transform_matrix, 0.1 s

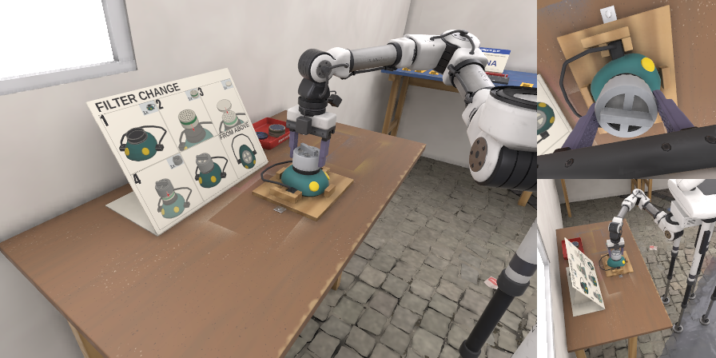R 637 -13 916, 0 1 -100, -100 1 0, 73. Base. Camera 299 646 1280, 49 -71 -51, -81 -58 2
matrix: -0.008 -1.000 0.001 0.637 -1.000 0.008 0.007 -0.013 -0.007 -0.001 -1.000 0.916; gripper: 0.073
base: 0.000 0.000 0.000

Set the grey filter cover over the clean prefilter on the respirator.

matrix: -0.012 -1.000 0.003 0.637 -1.000 0.012 0.006 -0.013 -0.006 -0.003 -1.000 0.916; gripper: 0.086
